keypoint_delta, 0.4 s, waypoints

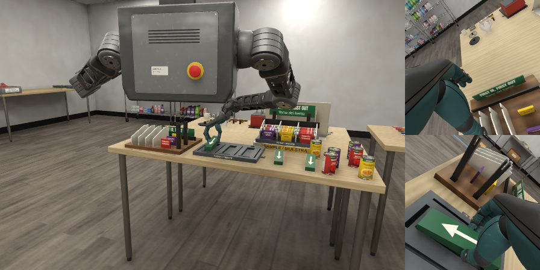R 59 374 1413, 2 100 2, -94 2 34, 35, tips 15 21 124, 21 71 125, 4 71 125, -12 72 121. L -230 97 1480, 0 100 0, -21 0 -98, 96, tips 15 12 123, 21 -106 124, 4 -106 125, -13 -107 122. Base. Camera 431, 0 24 97, 100 0 0

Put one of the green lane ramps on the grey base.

R502501500481501503510499496t501523494i500488497m500494499r500498499 L500500500
